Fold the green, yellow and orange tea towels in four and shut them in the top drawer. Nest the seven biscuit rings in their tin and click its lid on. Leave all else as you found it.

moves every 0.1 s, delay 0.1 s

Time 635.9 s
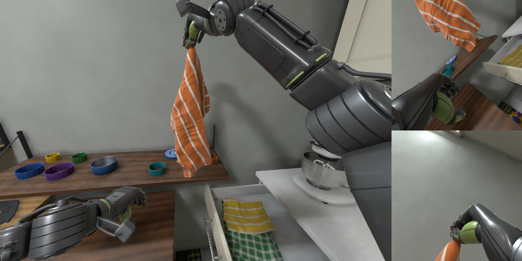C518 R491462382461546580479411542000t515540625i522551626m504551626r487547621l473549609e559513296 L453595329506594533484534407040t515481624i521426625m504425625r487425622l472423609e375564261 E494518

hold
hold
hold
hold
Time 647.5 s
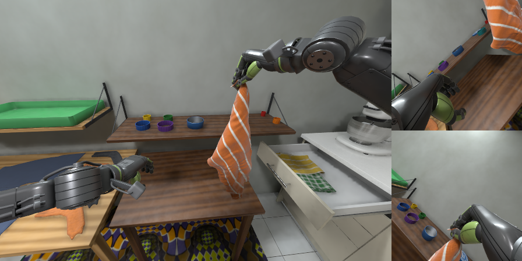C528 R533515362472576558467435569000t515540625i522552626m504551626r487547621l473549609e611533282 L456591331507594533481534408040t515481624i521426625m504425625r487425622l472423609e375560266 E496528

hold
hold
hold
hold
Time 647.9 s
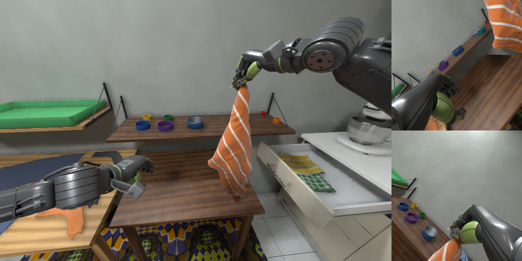C528 R533516362472577558467436569000t515540625i522552626m504551626r487547621l473549609e612533282 L456591331507594533481534408040t515481624i521426625m504425625r487425622l472423609e376560266 E496528

hold
hold
R499498498
hold
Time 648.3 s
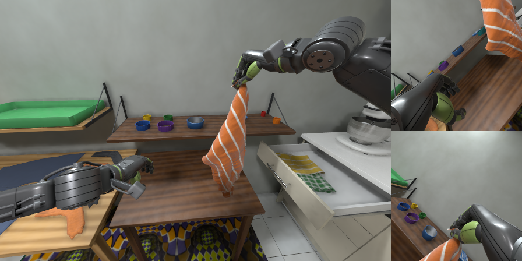C528 R533515362472577558467436569000t515540625i522552626m504551626r487547621l473549609e612533282 L456591331507594533481534408040t515481624i521426625m504425625r487425622l472423609e375560266 E496528

R499498499
hold
hold
R500499498
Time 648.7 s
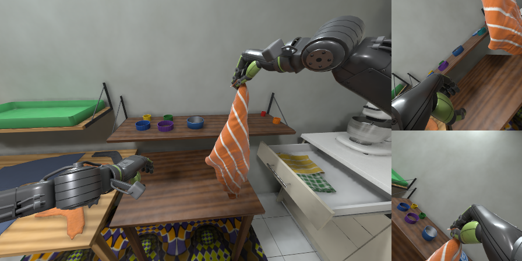C528 R533515362472577558467436569000t515540625i522552626m504551626r487547621l473549609e611533282 L456591331507594533481534408040t515481624i521426625m504425625r487425622l472423609e376560266 E496528

hold
hold
hold
hold
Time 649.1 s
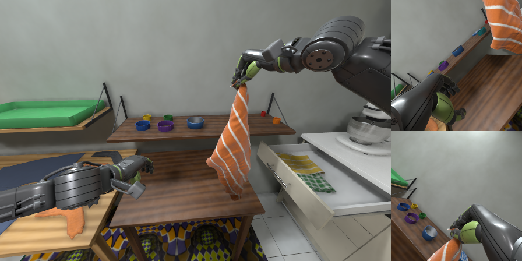C528 R533515362472577558467436569000t515540625i522552626m504551626r487547621l473549609e611533282 L456591331507594533481534408040t515481624i521426625m504425625r487425622l472423609e375560266 E496528

hold
hold
hold
hold
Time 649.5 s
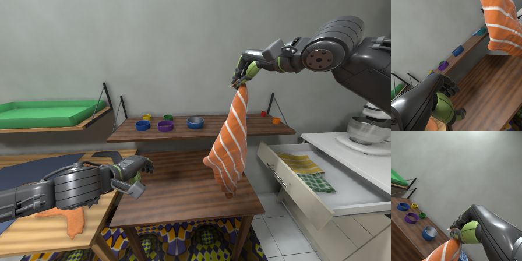C528 R533515362472577558467436569000t515540625i522552626m504551626r487547621l473549609e611533282 L456591331507594533481534408040t515481624i521426625m504425625r487425622l472423609e376560266 E496528

hold
hold
hold
hold
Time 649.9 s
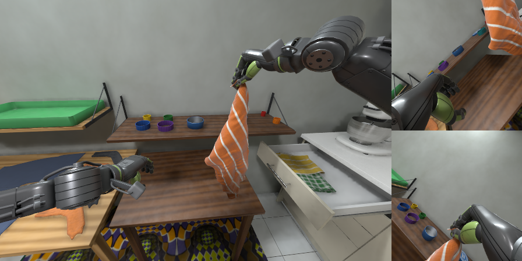C528 R533515362472577558467436569000t515540625i522552626m504551626r487547621l473549609e611533282 L456591331507594533481534408040t515481624i521426625m504425625r487425622l472423609e375560266 E496528

hold
hold
hold
hold
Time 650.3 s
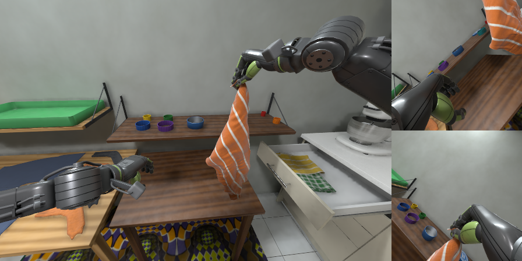C528 R533515362472577558467436569000t515540625i522552626m504551626r487547621l473549609e611533282 L456591331507594533481534408040t515481624i521426625m504425625r487425622l472423609e375560266 E496528

hold
hold
hold
hold
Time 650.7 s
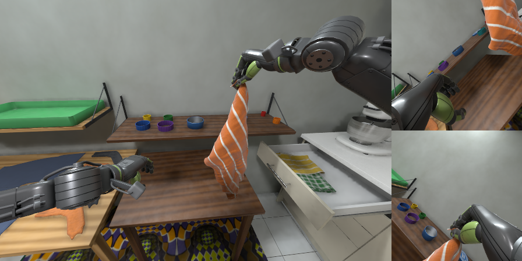C528 R533515362472577558467436569000t515540625i522552626m504551626r487547621l473549609e611533282 L456591331507594533481534408040t515481624i521426625m504425625r487425622l472423609e376560266 E496528

hold
hold
hold
hold
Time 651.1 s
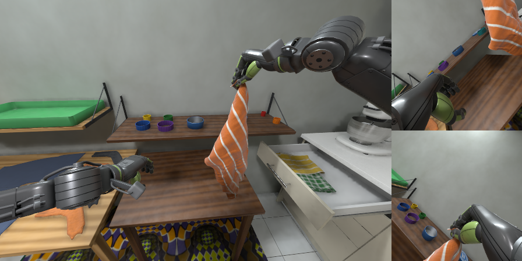C528 R533515362472577558467436569000t515540625i522552626m504551626r487547621l473549609e611533282 L456591331507594533481534408040t515481624i521426625m504425625r487425622l472423609e376560266 E496528

hold
hold
hold
hold
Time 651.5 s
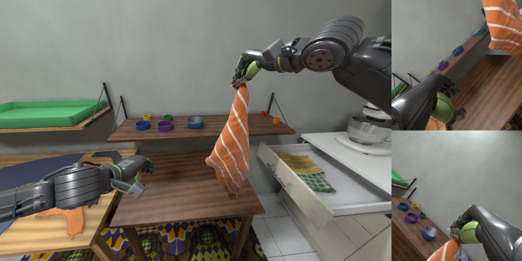C528 R533515362472577558467436569000t515540625i522552626m504551626r487547621l473549609e611533282 L456591331507594533481534408040t515481624i521426625m504425625r487425622l472423609e375560266 E496528

hold
hold
hold
hold
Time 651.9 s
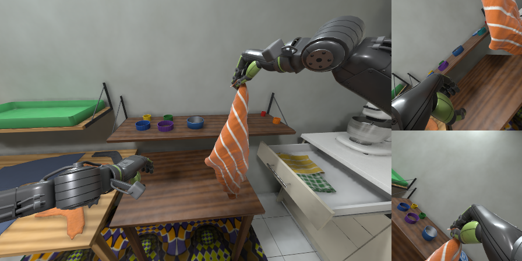C528 R533515362472577558467436569000t515540625i522552626m504551626r487547621l473549609e611533282 L456591331507594533481534408040t515481624i521426625m504425625r487425622l472423609e376560266 E496528

hold
hold
hold
hold
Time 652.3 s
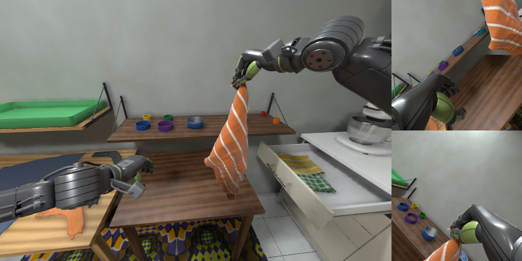C528 R533515362472577558467436569000t515540625i522552626m504551626r487547621l473549609e611533282 L456591331507594533481534408040t515481624i521426625m504425625r487425622l472423609e376560266 E496528

hold
hold
Lt500502500i500499500m500499500r500498500l500499500
L503497501499500497500t500508500i500493500m500493500r500492500l501495500
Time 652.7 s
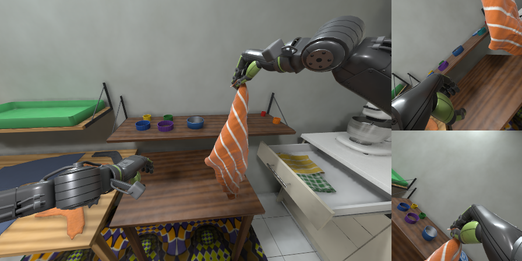C528 R533515362472577558467436569000t515540625i522552626m504551626r487547621l473549609e611533282 L456591331507594533481534408040t515481624i521426625m504425625r487425622l472423609e376560266 E496528

L507496504498500495500
L510494507497500492500l500495500
L513493509496499490500i500498500l500497500
L515492511496499488500
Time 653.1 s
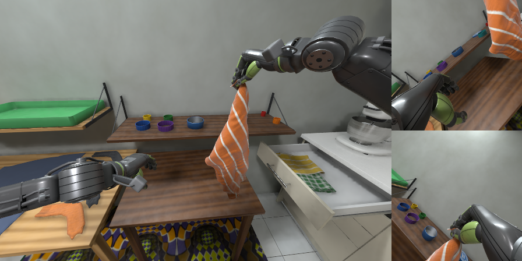C528 R533515362472576558467436569000t515540625i522552626m504551626r487547621l473549609e611533282 L459590333513594530483532407054t515488624i521419625m504419625r487418622l473418609e376560267 E496528

L517491511496500487500l500499500
L517491511496500486500
L516491511495499487500
L516491511495499487500
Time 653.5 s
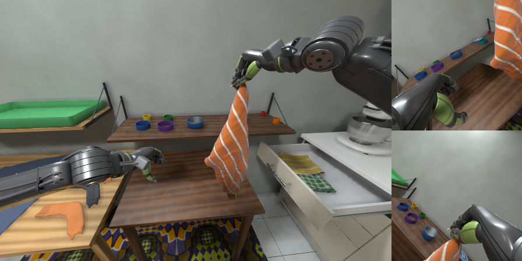C528 R533515362472577558467436569000t515540625i522552626m504551626r487547621l473549609e611533282 L467586338531592524489528405055t515489624i521418625m504419625r487417622l473416609e379561271 E496528

L517491512496499487500
L517492512496499486500
L517492511495500486500
L516492511495500487500e507502509
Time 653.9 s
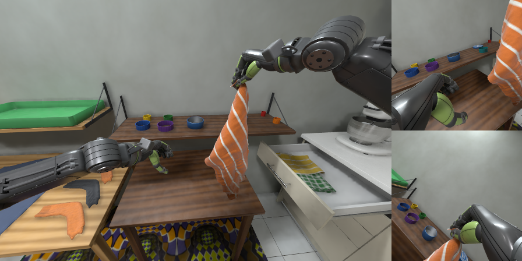C528 R533515362472577558467436569000t515540625i522552626m504551626r487547621l473549609e611533282 L475583343548586518495523403055t515489624i521418625m504419625r487417622l473416609e382563276 E496528

L516492511496499487500
L515492511496499488500
L514493509496500489500
L511495507497500491500
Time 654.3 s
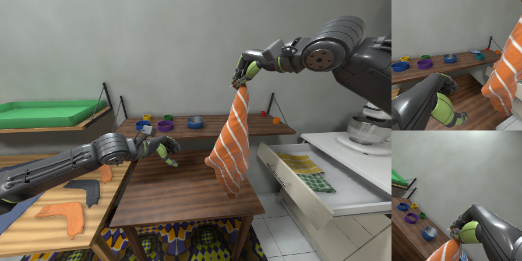C528 R533515362472576558467436569000t515540625i522552626m504551626r487547621l473549609e611533282 L482580348564576512499516401055t515489624i521418625m504419625r487417622l473416609e386564280 E496528

L508496505498499493500
hold
L501498499
hold
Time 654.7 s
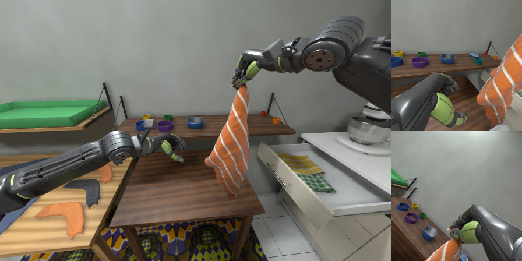C528 R533515362472577558467436569000t515540625i522552626m504551626r487547621l473549609e611533282 L486578351571570509501512401055t515489624i521418625m504419625r487417622l473416609e388566282 E496528

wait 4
L500499498
hold
hold
L500499499
L501500499t500506500i500494500m500494500r500494500l500495500
L504500500500499499500t500512500i500487500m500487500r500488500l500491499
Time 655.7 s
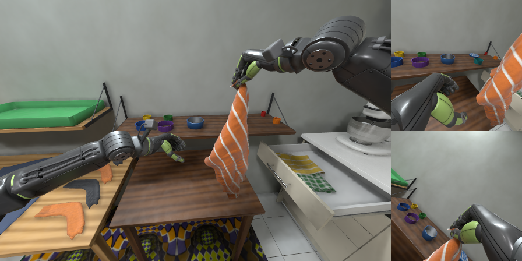C528 R533515362472577558467436569000t515540625i522552626m504551626r487547621l473549609e611533282 L487578351571570510501512401055t515489624i521418625m504419625r487417622l473416609e388566282 E496528

L507501500499498498500
L512502501498498497500l500494498
L516503502498497496500
L518503502498496495500
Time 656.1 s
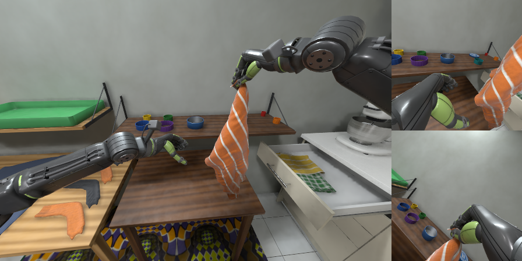C528 R533515362472577558467436569000t515540625i522552626m504551626r487547621l473549609e611533282 L489579351572568510503511401078t515499625i521406625m504407625r487406622l473408608e390567284 E496528

L519503502498495495500
L519505502498496496500
L519506502499497497500e516507511
L518509502499498498500e515506510
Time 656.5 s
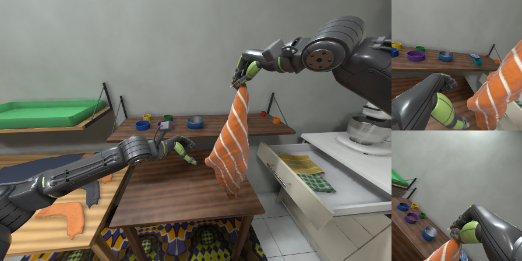C528 R533515362472577558467436569000t515540625i522552626m504551626r487547621l473549609e611533282 L498581353577563512510507401080t515501624i521406625m504406625r487406622l472404607e396571289 E496528

L518510502499499498500e515508509
L517512502e515509508
L516512501
L514511501
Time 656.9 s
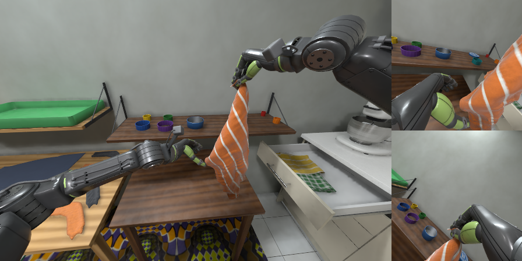C528 R533515362472577558467436569000t515540625i522552626m504551626r487547621l473549609e611533282 L505584354578561513512505401080t515501624i521406625m504406625r487406622l472404607e403574293 E496528

L512509501
L510507500
L507506500
hold
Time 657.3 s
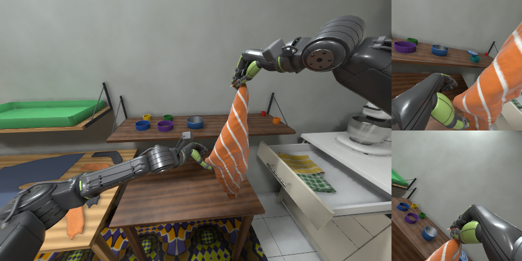C528 R533515362472576558467436569000t515540625i522552626m504551626r487547621l473549609e611533282 L512590355578561513512505401080t515501624i521406625m504406625r487406622l472404607e407578295 E496528

L501500499
hold
hold
hold
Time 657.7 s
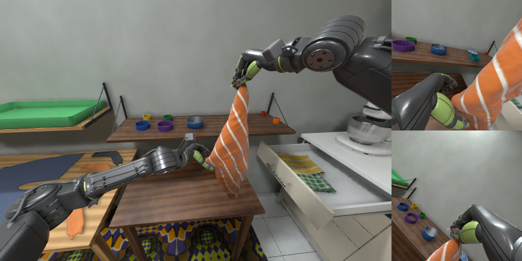C528 R533515362472576558467436569000t515540625i522552626m504551626r487547621l473549609e611533282 L513591356578561513512505401080t515501624i521406625m504406625r487406622l472404607e409579295 E496528

hold
L498498498
hold
L498498499
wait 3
Lt500495500i500506500m500505500r500505500l500503501
hold
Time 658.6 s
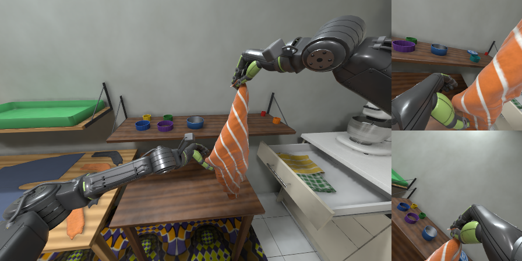C528 R533515362472576558467436569000t515540625i522552626m504551626r487547621l473549609e611533282 L513591356578561513512505401080t515501624i521406625m504406625r487406622l472404607e408578295 E496528

Lt500495500i500506500m500505500r500505500
Lt500495500i500506500m500505500r500505500l500510502
Lt500495500i500506500m500505500r500505500
Lt500496500i500506500m500505500r500505500l500508501
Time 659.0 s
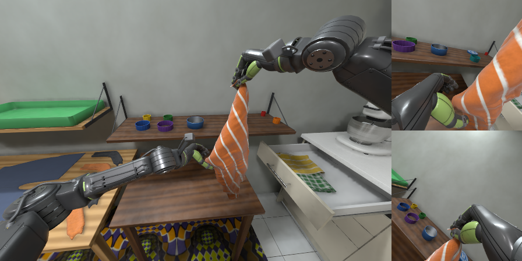C528 R533515362472576558467436569000t515540625i522552626m504551626r487547621l473549609e611533282 L513591356578561513512505401067t515495624i521413625m504412625r487412622l472410608e408578295 E496528

Lt500496500i500505500m500505500r500505500l500505500
Lt500496500i500505500m500505500r500505500l500504500
Lt500496500i500505500m500505500r500505500l500504500
Lt500496500i500505500m500505500r500505500l500504500
